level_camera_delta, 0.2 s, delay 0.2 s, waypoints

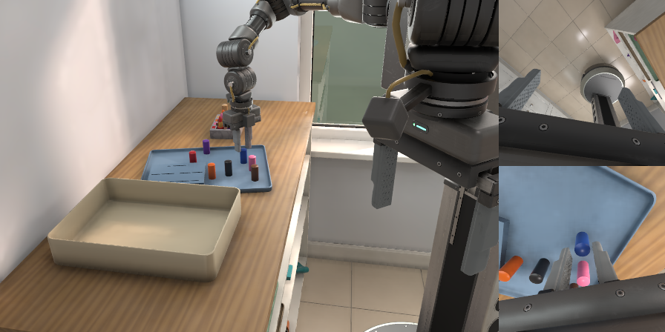R -37 596 1293, 0 100 0, 78 0 62, 30. L 161 259 370, 0 100 0, -43 0 90, 110. Base. Camera 1519, -1 46 89, 100 3 0

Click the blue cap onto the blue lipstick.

R500516500500499500500 L501500500 B501500500
